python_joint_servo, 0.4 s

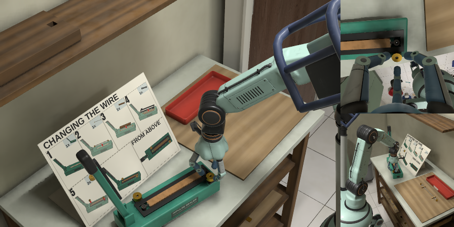R joints -27 4 116 -7 49 168, 346 175 103, 1 1 -100, -73 -68 -1, 36, tips 0 -26 146, 22 13 147, -22 13 147. Torso joints 151. Base. Camera -242 953 1214, 51 -54 -67, -75 -66 -4
arm.servo_j([-0.471, 0.074, 2.023, -0.119, 0.857, 2.929])
arm.gripper.move(0.036)
arm.move_thumb(0.000, -0.026, 0.146)
arm.move_index(0.022, 0.013, 0.147)
arm.move_middle(-0.022, 0.013, 0.147)
torso.move(0.151)
base.move(0.000, 0.000, 0.000)

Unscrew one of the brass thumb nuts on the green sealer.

arm.servo_j([-0.467, 0.101, 2.045, -0.124, 0.808, 2.933])
arm.move_index(0.023, 0.013, 0.147)
arm.move_middle(-0.023, 0.013, 0.147)
